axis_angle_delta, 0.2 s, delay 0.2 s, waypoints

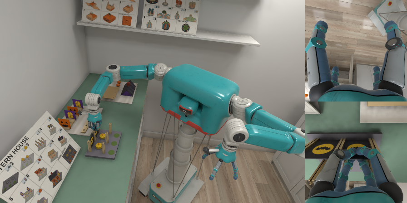R 514 -380 90, 3 2 -100, -99 17 -2, 3, tips 0 -8 124, 9 0 123, 0 8 124, -8 0 124. L 385 327 265, 0 0 -100, 0 -100 0, 126, tips 0 73 123, 73 0 123, 0 -73 123, -73 0 123. Base. Camera 996 384 934, -66 -48 -58, -64 76 10

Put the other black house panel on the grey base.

right position: 0.0 0.0 -0.1; rotation: -0.50 0.86 -0.14 0.1; gripper: 1.0; thumb: 0.0 -0.4 0.0; index: 0.4 0.0 0.0; middle: 0.0 0.4 0.0; ring: -0.4 0.0 0.0
left position: 0.0 0.0 0.0
base: 0.0 0.0 0.0
